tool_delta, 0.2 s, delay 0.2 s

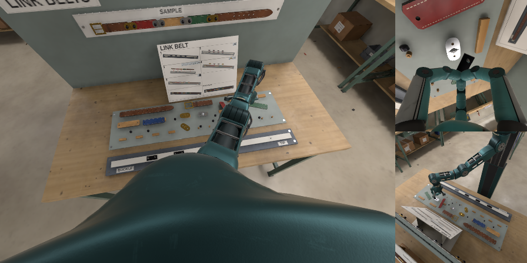R 262 652 521, 28 89 36, 37 -44 82, 0, tips 0 -8 136, 7 4 135, -7 4 137. Base. Head -8 62. Camera 713, 0 89 46, 100 0 0

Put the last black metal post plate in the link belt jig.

R472494508500495579500t500508494i492495493m510494491
